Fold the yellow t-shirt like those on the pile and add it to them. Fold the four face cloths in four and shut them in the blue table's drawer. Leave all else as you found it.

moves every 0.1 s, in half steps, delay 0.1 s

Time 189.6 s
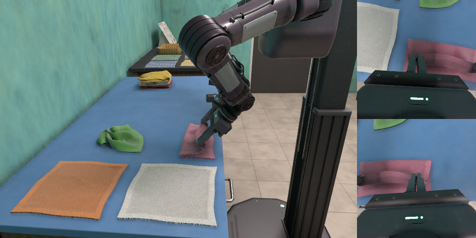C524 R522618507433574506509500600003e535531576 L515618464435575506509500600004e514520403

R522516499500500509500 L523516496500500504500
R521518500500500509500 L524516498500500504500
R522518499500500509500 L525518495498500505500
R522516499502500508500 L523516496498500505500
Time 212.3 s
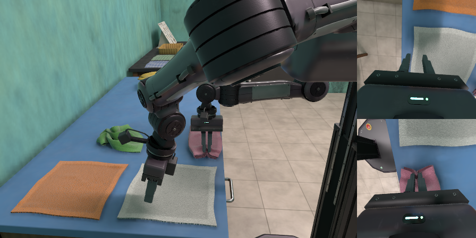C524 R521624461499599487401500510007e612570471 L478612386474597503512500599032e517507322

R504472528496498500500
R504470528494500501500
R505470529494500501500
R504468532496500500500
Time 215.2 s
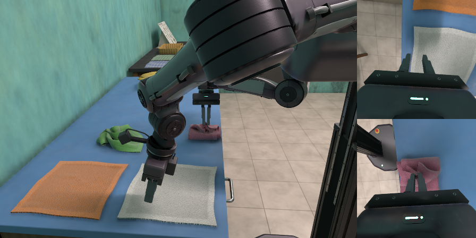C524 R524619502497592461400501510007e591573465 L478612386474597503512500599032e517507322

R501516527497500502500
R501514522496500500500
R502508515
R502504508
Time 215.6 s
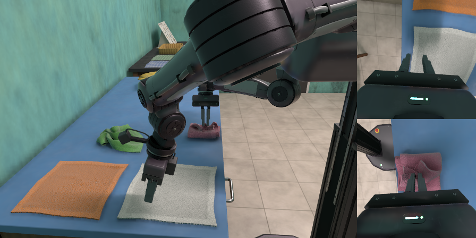C524 R524623507496591458400500510007e587573466 L478612386474597503512500599032e517507322

hold
hold
R502498499501500502505
R503498501
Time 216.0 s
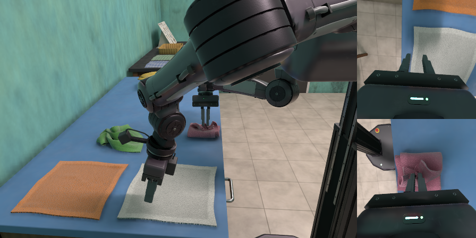C524 R524623508496591458400500510007e587573466 L478612386474597503512500599032e517507322

R504498503500500500517
R502496503
R501494502500500500512
R501494502
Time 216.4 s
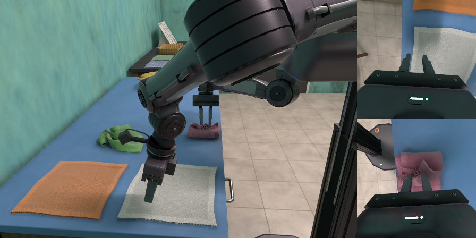C524 R524622508496591458400500510031e587573467 L478612386474597503512500599032e517507322

R501496502
hold
R503498501
hold
R503498501
R501490506503504498500
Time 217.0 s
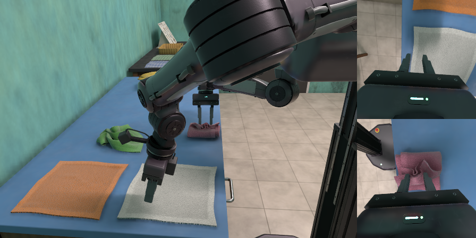C524 R524621509496591458400500510036e587573467 L478612386474597503512500599032e517507322

R501480511508508498497
R501472511511510499500
R500468509511512499500
R498464505512514498500e525502525
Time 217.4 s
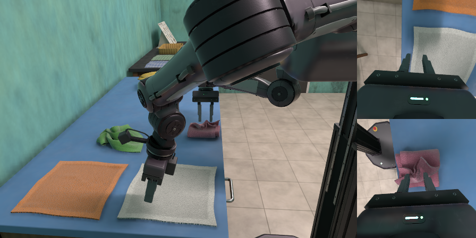C524 R524617511495593464401500516033e590573469 L478612386474597503512500599032e517507322

R496462500514514497500
R496464493514514497500
R496468489512514498500
R497474486511512499500
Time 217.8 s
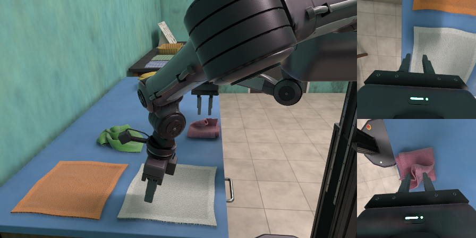C524 R523609510494597475404501526033e597574475 L478612386474597503512500599032e517507322

R498482488509508500500
R498490492504504500500
R501496497
hold
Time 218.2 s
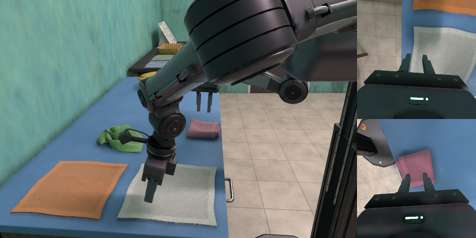C524 R522606508493598481405500532033e600573477 L478612386474597503512500599032e517507322

hold
R490498487500508500500 L490498503499500498500
R480498472500516500500 L479498507498500497500
R473498467500520500500 L466502509500498496500
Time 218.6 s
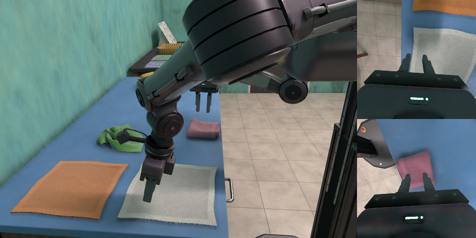C524 R520605505492598481407500537033e600573477 L475611386475597503512500599032e516507324

R468498463500522500500 L463504511500498496500
R465498458500524500500 L460508511499500494500
R463498454500526500500 L458512512499500494500
R459498452500528500500 L460518511499498494500
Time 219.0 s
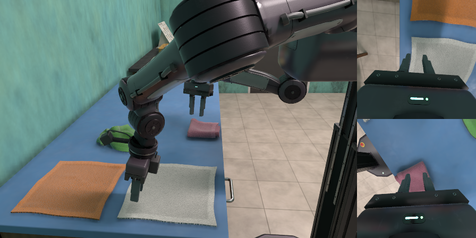C524 R512605496489598483416500554033e598574479 L466614389480598502511500599032e512508331

R458500448500530500500 L465524510500498496500
R456502445500532500500e467502514 L468528509500500496500e483514544
R454504446500532500500e461500512 L475530505500500496500
R453506444500534500500e457500505 L481528503500500496500
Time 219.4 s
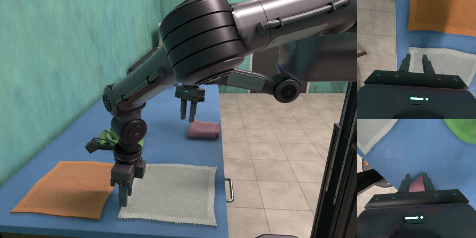C524 R502606484487598487431500572033e592574482 L458620391484599502510500599032e509512340

R452508442498534501500e453500498 L488526500
R452510442498534501500e449498494 L496514500499500498500
R449512441500536500500e447496486
R450514443500536500500e446494477
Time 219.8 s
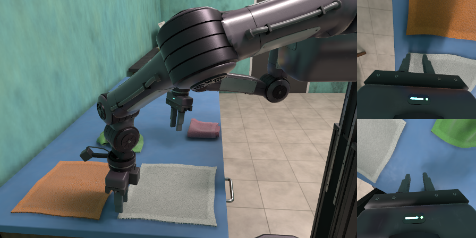C524 R490609471484598491453500588033e582573482 L457624391487599501510500599032e508514344

R457514446500532500500
R474508466500518500500e476496477
Re505500481
hold
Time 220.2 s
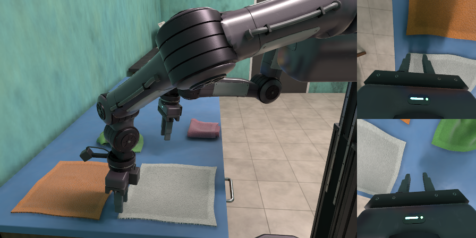C524 R484611463483598494467500594033e577573478 L457624391486599501510500599032e508514343

R504498503e516502487
Re517504486
hold
Re509502488
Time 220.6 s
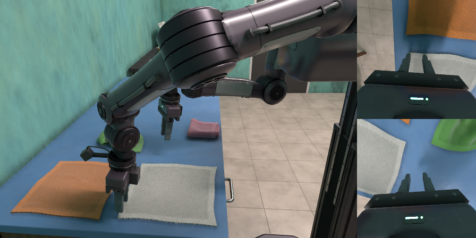C524 R484611464483598493466500594033e580573476 L457624391486599501510500599032e508514343

hold
Re508500489
R492502490501508502500
R474512469500520500500
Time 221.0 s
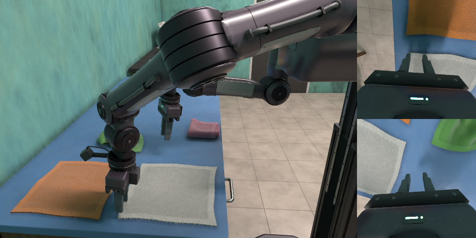C524 R483612463482598494469500595033e581573475 L457624391486599501510500599032e508514343

R459520454500530500500
R457522451500532500500
R460522453500530500500
R464522456500528500500
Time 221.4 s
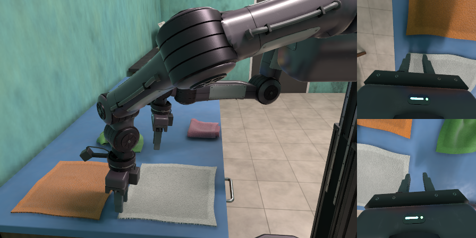C524 R474617452482598498491500600033e571571474 L457624391486599501510500599032e508514344

R467522461500526500500
R469520465498524501500e461484478
R477516474498518501500
R490508487
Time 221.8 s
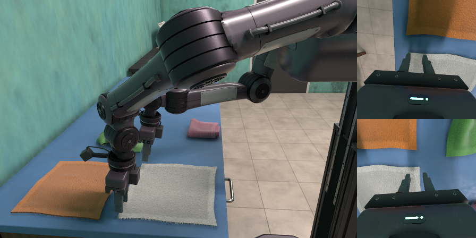C524 R467622445483598501509500600033e563568469 L457624391486599501510500599032e508514343

Re495498503
R502500499
R492508490
R486512483
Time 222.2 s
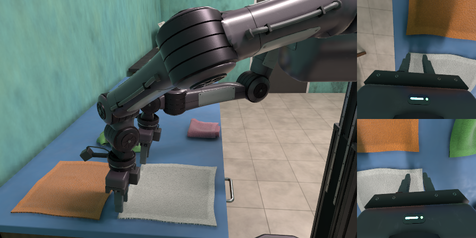C524 R465623443483598501509500600033e561568469 L457624391486599501510501599032e508514343

R489506488
R498500497
hold
hold
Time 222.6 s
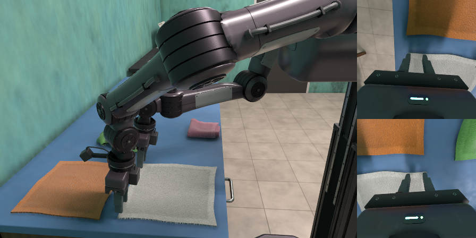C524 R464624441483598501509500600033e560567468 L457624391486599501510500599032e508514343

hold
hold
R501506502 L501506502
R501516502 L501516502
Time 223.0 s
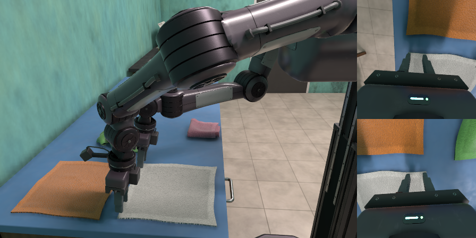C524 R464624441483598501509500600033e560567468 L457624391486599501510500599032e508514344

R501520502 L501520502
R500520500 L499520503
R500516500 L501516502
R503510501501500502497
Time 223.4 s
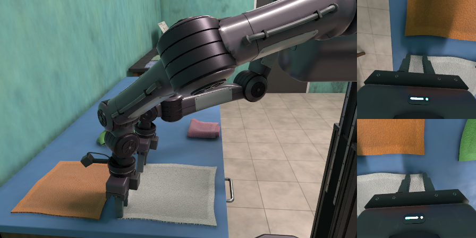C524 R463629441482598501509500600033e559566467 L456629391486599501510500599032e508517346

R503506501500500500496
R503506501500500500509
L503504501
hold
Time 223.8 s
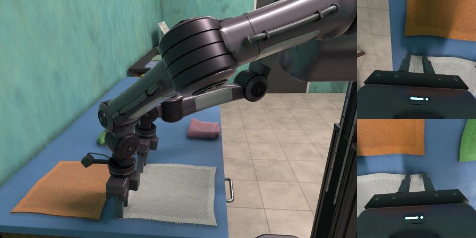C524 R463629441482598502509500600032e559566467 L456629391486599501510500599032e508517346

L503504501
R503504501
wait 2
R503504501499500498492 L503504501500500500493
L502504503
R503506498500500500490 L504504507500500500490
R503504496 L503504510
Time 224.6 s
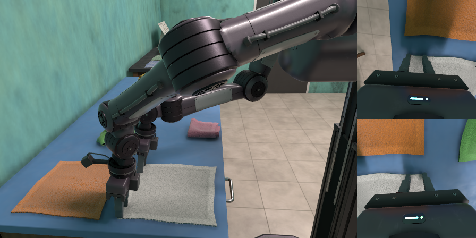C524 R463629441482598502509500600030e559566467 L456629392486599501510500599025e508517346

R504504495500500500490 L504504507500498500490
R504504495500500500490 L504504507
R504506495499500498496 L504504503498500501497
R504506495 L505504504
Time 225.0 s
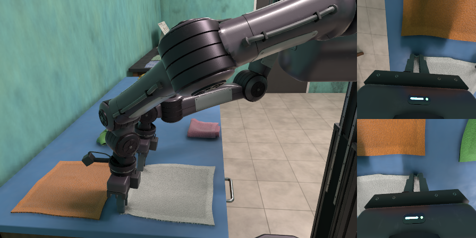C524 R463629441482598502509500600010e559566467 L456629393486599502510500600009e508518347

R501498502500500500497 L501498502500500500497
hold
hold
hold
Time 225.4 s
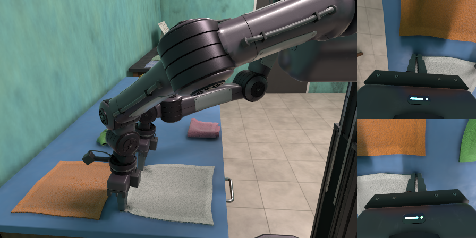C524 R463628441482598502509500600005e559566467 L456628394486599502510499600004e508517347

hold
R505500502500500500495 L504500495498500501495
R510494501501500502500 L509494495499500503500
R518488499500500504500 L514486492498500505500
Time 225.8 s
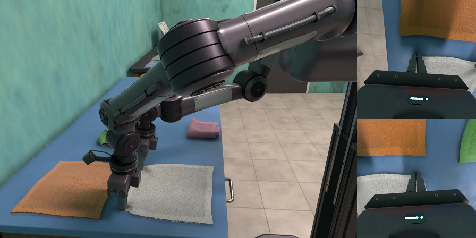C524 R463628440481598501509500600003e560567467 L457628394485599503510499600003e508517346

R522482502501502506500 L520480491498500505500
R523480501501502506500 L523478492498500505500
R523478501501500506500 L522476495499500507500
R524476503502500508500 L524476494499500507500
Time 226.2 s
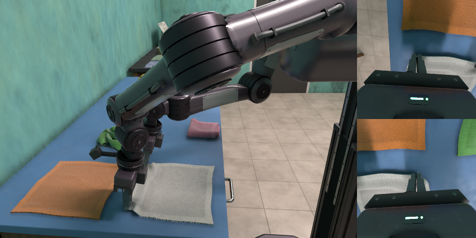C524 R468624440476597502509501600003e565569470 L461624393481598503510499599003e509515339

R526476502502500508500 L526474493499500507500
R529474502502500508500 L527472494500500509500
R530472501502500508500 L528470493499498510500
R532470500500502509500 L530470492499498510500
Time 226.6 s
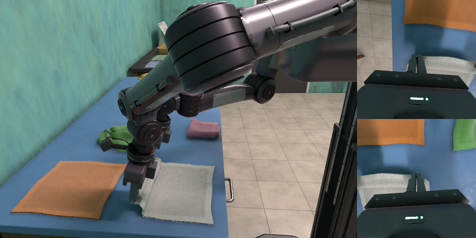C524 R473618439470595503509500600003e571571476 L467618393475597503510499600003e512512332

R532470500501502511500 L532468491499500510500e510482476
R532470500503500510500 L532468491499500510500e510480476
R534470499503500510500 L533468493499500510500
R534470499501500511500 L535470492500500509500
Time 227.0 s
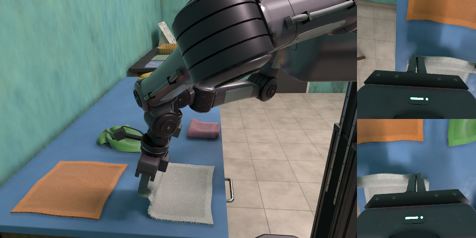C524 R480611438463593503509500600003e574572485 L473611392468595503510500600003e515508326

R534472499501500511500 L534472491500500509500
R536474498501502511500 L535474492500500512500
R536478498501502511500 L535480492498500513500
R536486498501500511500 L535486492500500512500
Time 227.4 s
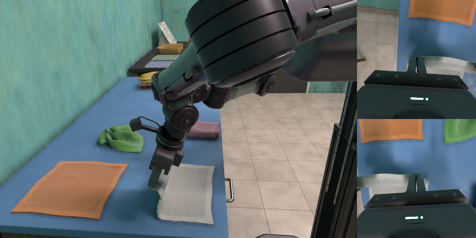C524 R487606437455589504509500600003e574570495 L481606391460592504510500600003e518507321

R536496498501500511500 L536496491499500510500
R536504498501500511500 L537504493499500510500e509506491
R534512499501502511500 L536512491500498512500e509508491
R536520498501502511500 L535520492500500512500
